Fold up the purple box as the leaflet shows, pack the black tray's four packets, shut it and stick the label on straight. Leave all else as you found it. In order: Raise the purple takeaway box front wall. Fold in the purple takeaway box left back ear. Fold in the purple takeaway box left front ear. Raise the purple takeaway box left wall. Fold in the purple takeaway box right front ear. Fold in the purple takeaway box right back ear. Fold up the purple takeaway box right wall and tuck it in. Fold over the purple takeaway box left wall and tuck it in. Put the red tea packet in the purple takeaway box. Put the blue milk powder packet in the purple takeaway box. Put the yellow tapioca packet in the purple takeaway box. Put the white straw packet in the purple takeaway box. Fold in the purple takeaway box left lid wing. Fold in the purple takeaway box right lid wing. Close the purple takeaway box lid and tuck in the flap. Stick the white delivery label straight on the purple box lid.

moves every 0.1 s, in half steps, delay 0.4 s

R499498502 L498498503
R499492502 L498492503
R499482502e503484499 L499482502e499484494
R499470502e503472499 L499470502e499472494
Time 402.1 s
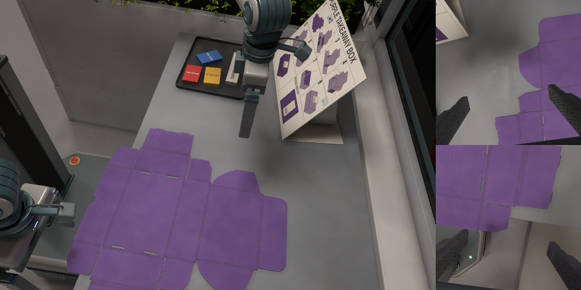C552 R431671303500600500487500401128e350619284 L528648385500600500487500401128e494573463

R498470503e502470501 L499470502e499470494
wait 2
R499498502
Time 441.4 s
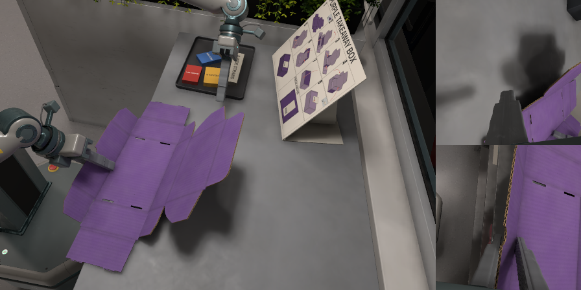C552 R438695374539589525592467477014e360632292 L514674421489572431481431430000e442610495

hold
R501498498500498500500
R497500498500494500500
R495500497500490500500
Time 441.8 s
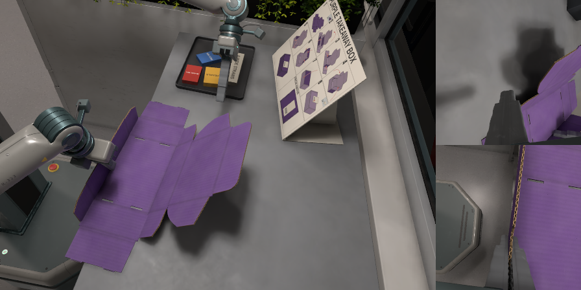C552 R440694374509594533597499476002e374629292 L514674421489572431481431430000e442611495

R493500495502488501500
R493500495502488501500
R494498498
R494498501500496500500
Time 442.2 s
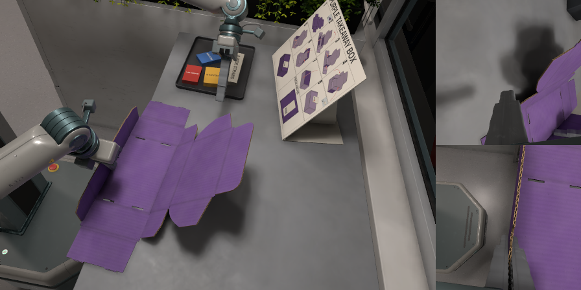C552 R441694374508594533597499478002e375629291 L514674421489572431481431430000e442610495

hold
hold
hold
R496500499 L479526485500496500500
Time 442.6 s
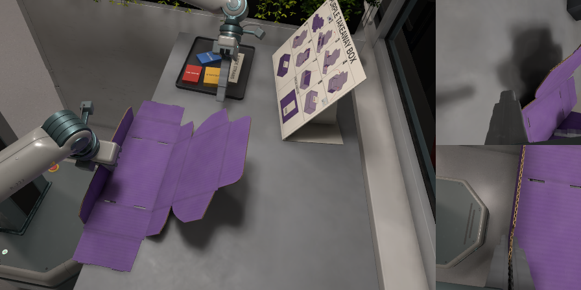C552 R440694373506594533599499484002e376628290 L514674421489572431481431430000e442610495

R493500500 L460554470500492500500
R490500500 L445572457500488500500
R489498502 L447568451500488500500
L450554436
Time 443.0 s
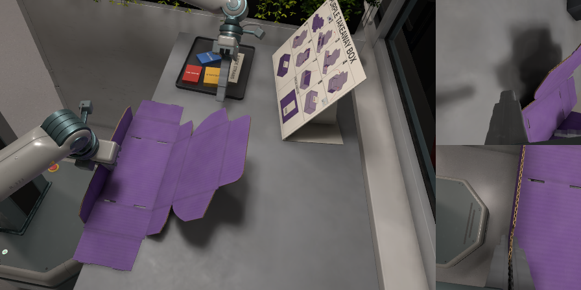C552 R440694373506594533599499484002e375628290 L514674421489572431481431430000e441611495

R494500501 L451540427
L438530450
L423524485
L411502502502498497500
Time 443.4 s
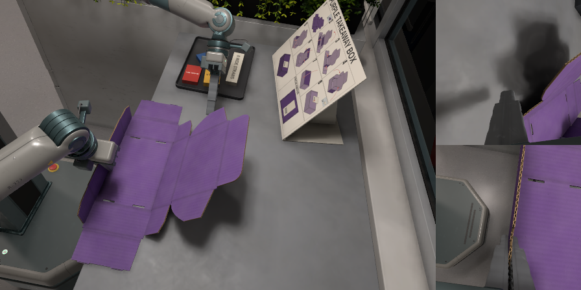C552 R438694373506594533599499484002e375628290 L505686413493572431486431429000e433620493

L413478496508498496500
L419468473524496487500
L429470451538494480500
L445484432547492474500
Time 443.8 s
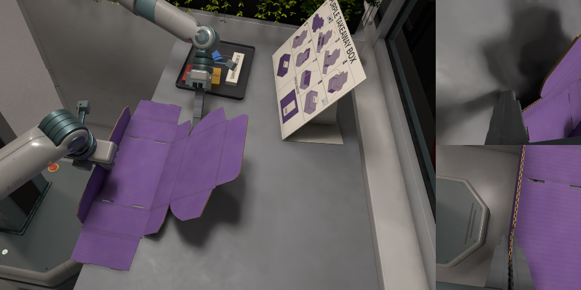C552 R438694373506594533599499484002e375628290 L493692406494572431486431429000e423625495

L461498427548492473500
L486514422540492477500
L504522420529494483500
L511518442516496491500
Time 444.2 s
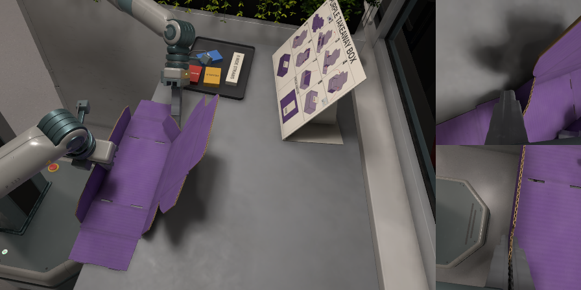C552 R438694373506594533599500484002e374628290 L478687400505585447482449416000e418627498

L508508471508498496500
hold
hold
hold
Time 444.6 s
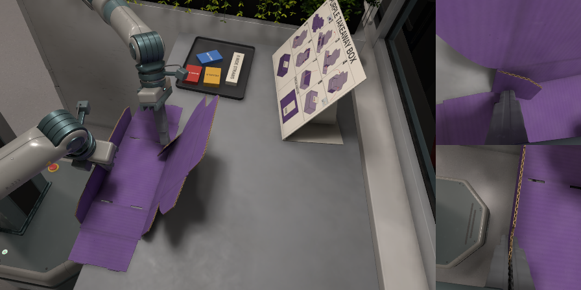C552 R438694373507594533599499483002e374628290 L477690388517592465481468407000e420631482

hold
hold
L499500502
L501502503
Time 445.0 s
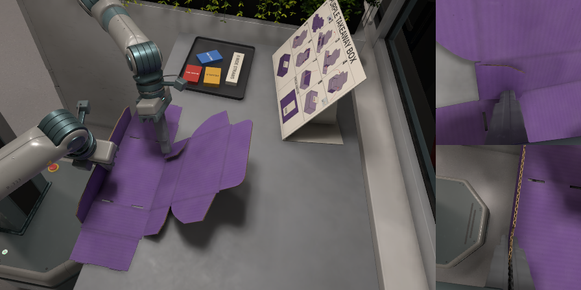C552 R438694373506594533599499483002e375628290 L478690386518592467481470406000e420631480

hold
hold
hold
hold
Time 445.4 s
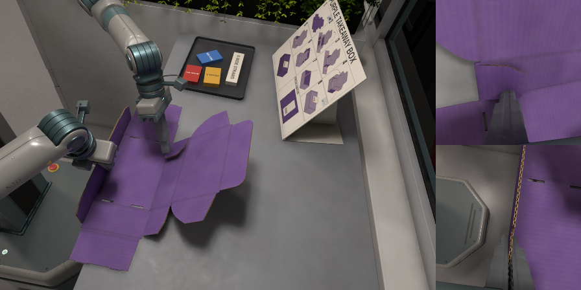C552 R438694373506594533599499484002e375628290 L478691386518592467481470406000e420631480

Re487514518
Re468528539
Re455540559
Re452540566
Re453540572
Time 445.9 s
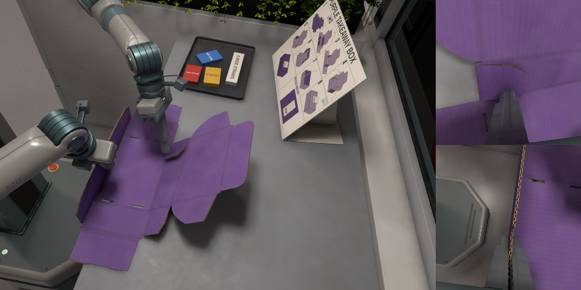C552 R438694373506594533599499484002e374629291 L478691386518592467481470406000e420631480

Re455536576
Re459534581
Re462530586
Re470524579
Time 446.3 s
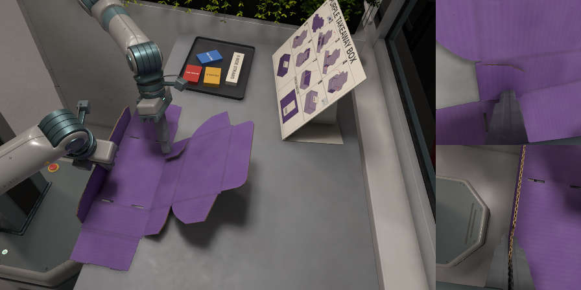C552 R438694373506594533599499484002e365636302 L478691386518592467481470406000e420631480

L497498501
hold
hold
hold
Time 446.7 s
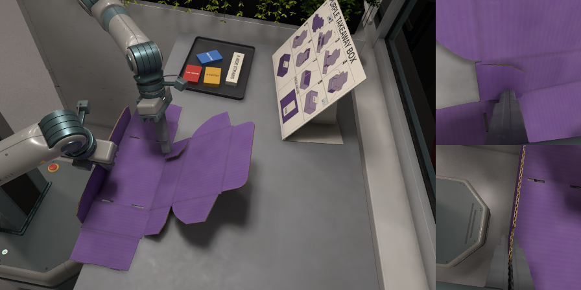C552 R438694373506594533599499484002e357641316 L478691386518592467481470406000e420631480

L494482540500502500500
L490468581
L483470610
L471486612
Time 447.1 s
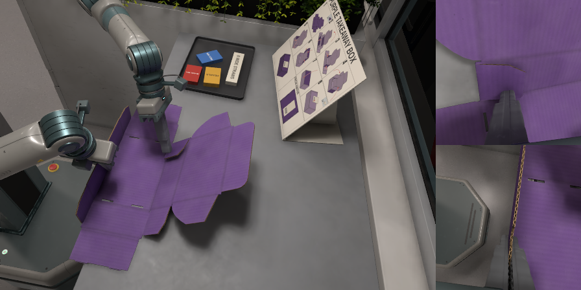C552 R438694373506594533599499484002e356642319 L478691386518592467481470406000e420631480

L448506603e454482602
L431514596499500502500
L416516593500502507500
L410510591498502513500
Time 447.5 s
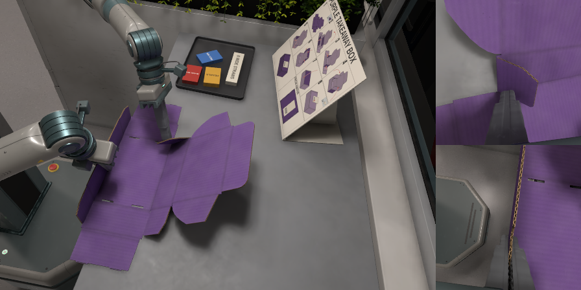C552 R438694373506594533599499484002e356642318 L476687400518592467481470407000e416628496

L404506582497504515500
L398502570497504515500
L387502543498502510500
L384502510
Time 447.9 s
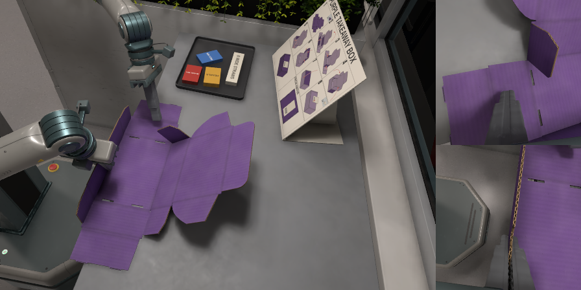C552 R438694374506594533599499484002e356642318 L464689418516593466481469407000e406624514

L415504454
L462504411
L520504404
L560506425503502502500
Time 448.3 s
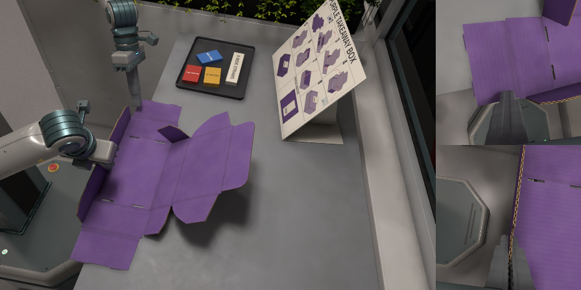C552 R438694374506594533599499484002e356642318 L445690430508593464482466408000e394620526

L580504441506502509500
L578502440509502516500
L561498426512502521500
L538496414514504522500
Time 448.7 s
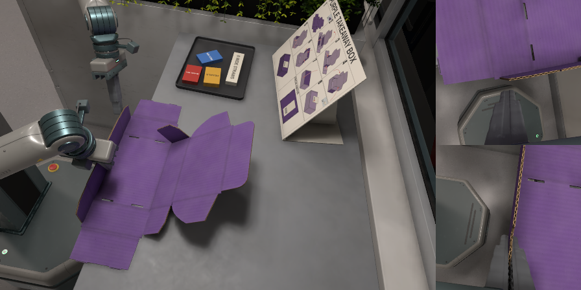C552 R438694374506594533599499484002e356642318 L440691416508593464482466408000e396628513

L493494415512504518500
L456494426508502513500
L450496456505500506500
Le503504482
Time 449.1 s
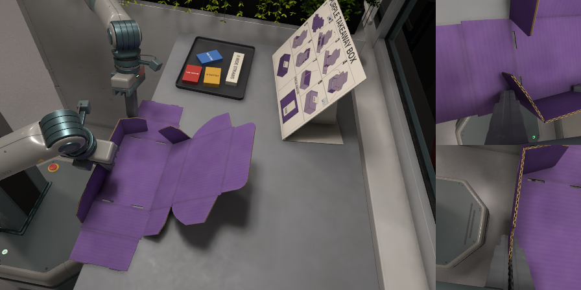C552 R439694373507594533599499483002e356642319 L453692404497595470484470406000e413631494

hold
L499500502
L500500500499500502500
hold
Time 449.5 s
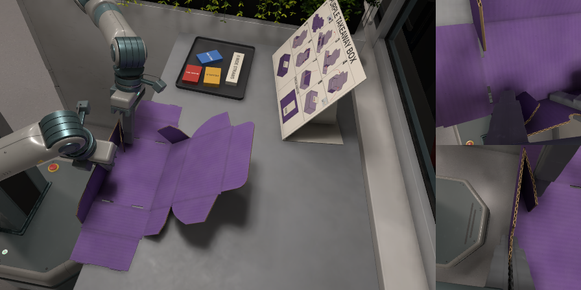C552 R438694373506594533599499484002e356642318 L447691393490596476485474405000e415633484

hold
L497498501
L501498506
L526498530
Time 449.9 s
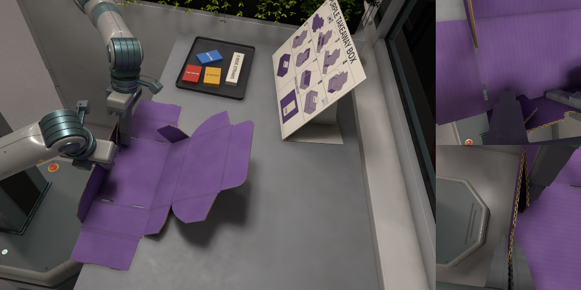C552 R438694373506594534599499484002e356642318 L447691393489596476485474405000e416632484

L548498557
L538488585
L512478598498496499540
L486472595494484491540
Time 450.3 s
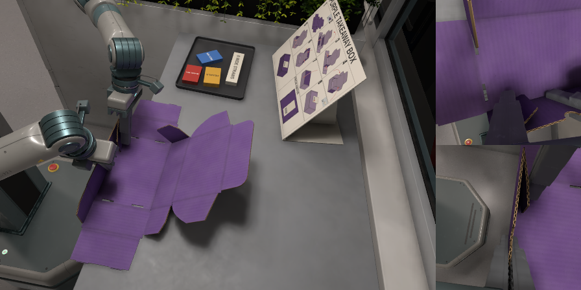C552 R438694373506594533599499484002e356642318 L448691394489596475485474405000e416632485

L477470582486470481540
L473480557478454472525
L474490538472442466500
L476498525470436462500
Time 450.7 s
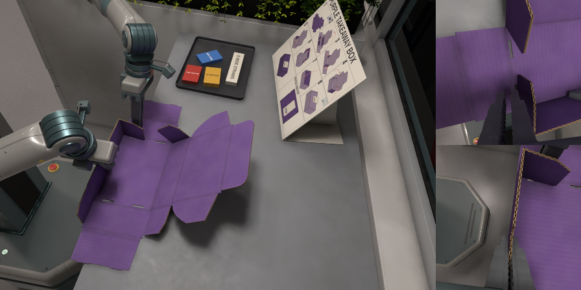C552 R438694373506594533599499484002e356642318 L453688412494596473490472404049e414628500

L478498521470434460500
L478498521470434460500
L476498520470432460500
L477502523470434460500
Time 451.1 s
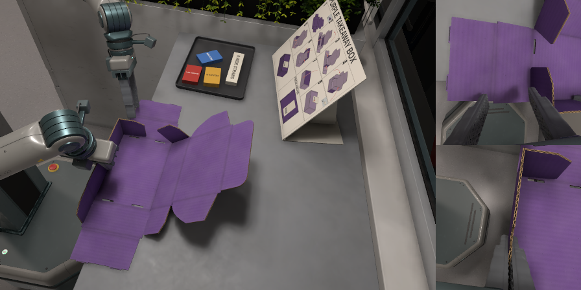C552 R438694374506594533599499484002e356642318 L449686419520590461512458410064e388629515

L480508522471436461500
L491540520479452471500
L510574514490472483500
L549570503
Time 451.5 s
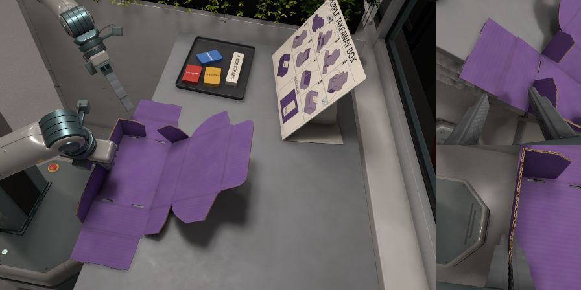C552 R438694374506594533599499484002e356642318 L445686423556572460533436431064e349631511

L581538493499496497500e569534475
L575496491
L542468492502500501492
L511434488516510499500
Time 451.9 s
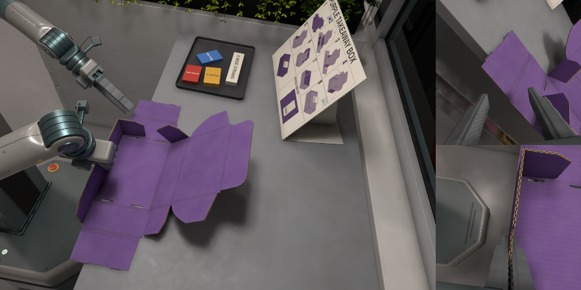C552 R438694373506594533599499484002e357642318 L447695425573560468537425445064e331632493

L500406478534522497494
L498404464547532499500
L498422457552536502494e589518508
L498442450553538505500e602524490
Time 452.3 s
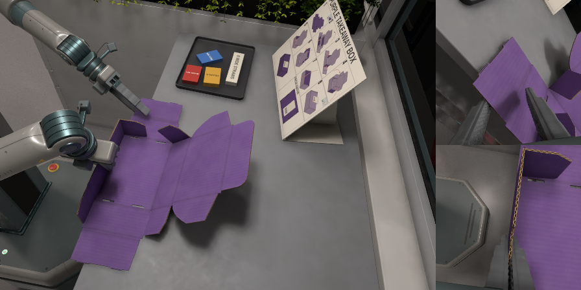C552 R439694373507594533599499483002e356642319 L457689423573562469535428440050e340636494

L495454448552540509495e609524473
L492466445550540515500e616524456
L490476444548540521493
L491486443546540525500
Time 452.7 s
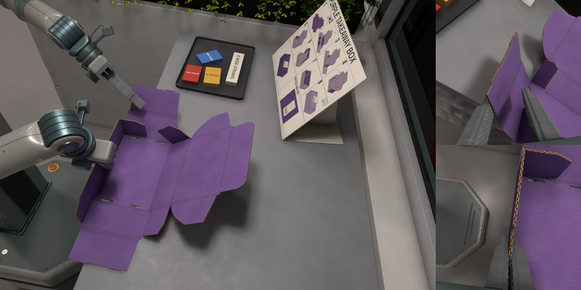C552 R438694373507594533598499483002e356642319 L457676415566571475520452415039e354638495

R497500501 L493492444546540529494
L509496448542538531500
L531496456533532533495
L565494470523522530500
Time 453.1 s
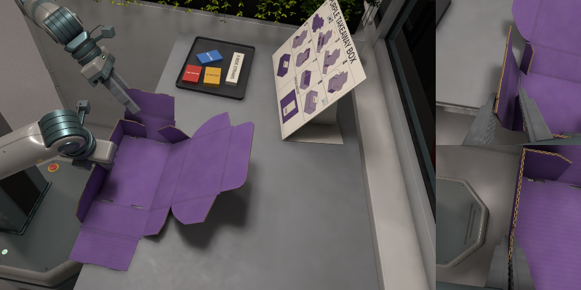C552 R438694373507594533599499483002e356642319 L455672407554583483503478403033e374642485

L595494483512510528496
L612496493506504523500
L613496495502500521500
L580496497500500514500
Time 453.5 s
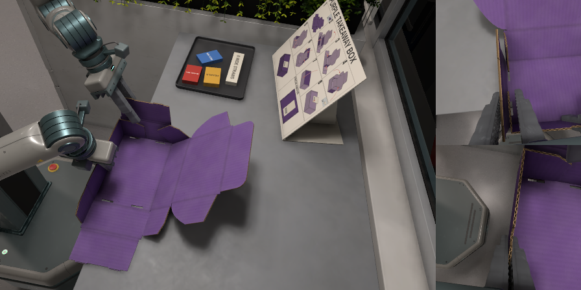C552 R438694373507594533599499483002e356642319 L461672399535594494486499401022e396641470

L538496497
hold
hold
hold
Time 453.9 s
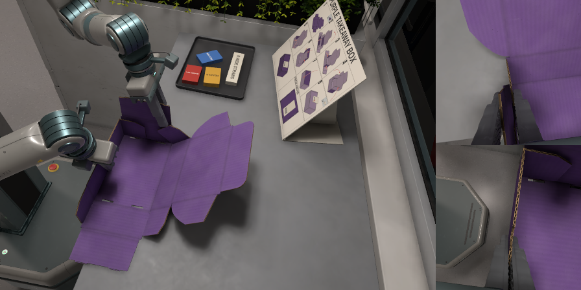C552 R438694373506594533599499483002e356642319 L480672397521598497484500401018e415635460

L499500497502500501489
L500504493501502503500
L497510493
L491516499499500502500e499500504
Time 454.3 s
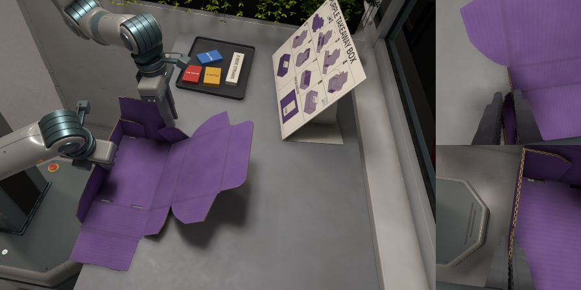C552 R438694373506594533599499484002e356642318 L481672397521598496484500401018e415635460

L474516502501500503500
L459514506499500504500
L444520507
L438526508
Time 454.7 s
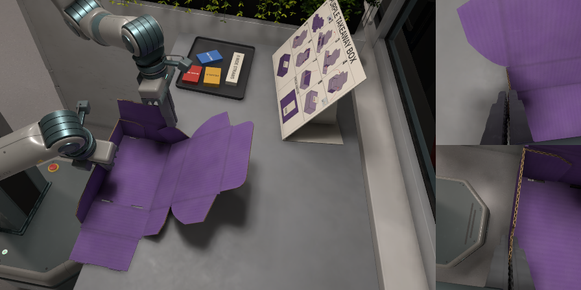C552 R438694373506594533599499483002e356642318 L481673396519598497484500401005e416635459

L438530508
L443534509
L448532508
L455530505
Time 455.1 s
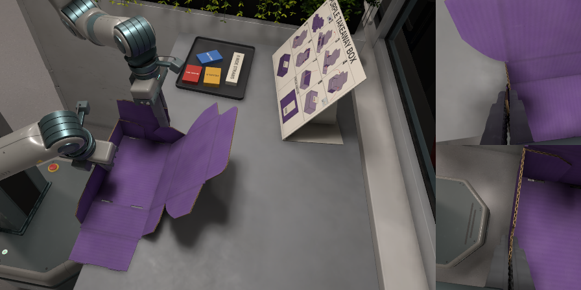C552 R438694373506594533599499483002e356642318 L472675398518598497484500401005e411637462

L466524503
L474518502
hold
hold
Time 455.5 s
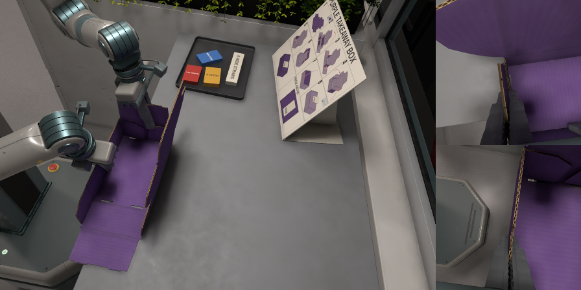C552 R438694373506594533599499484002e356642318 L465680399518598497484500401005e403640465

L490508500501500503500
hold
hold
L494508498501500503495
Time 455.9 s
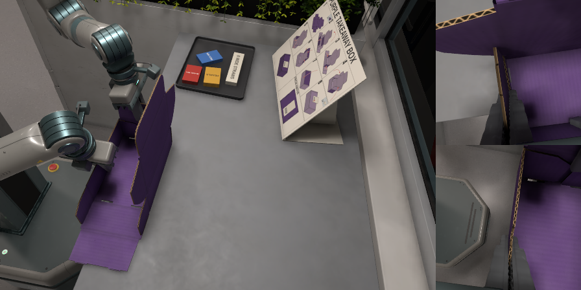C552 R438694373506594533599499484002e356642318 L463681399519598497484500401005e401640466

R501496503502500501524 L497510498
R499494497 L498510496
R498490482
R493486439499500502500e491492464
R488482402e482484439
R483484377494500501500e474478421
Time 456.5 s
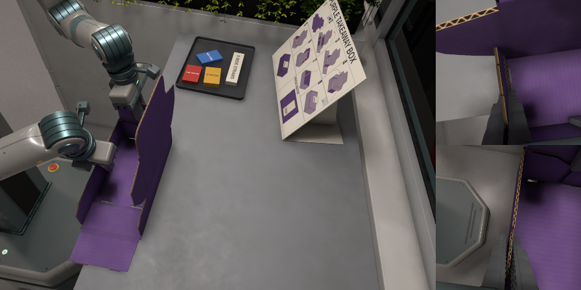C552 R438694373506594534599499484026e356642318 L463681399519598497484500401002e401640466

R481488370492500502500e472472417
R479494369490500500500e473468420
R478494370489500502500e471466422
R478494370489500502500e472464425
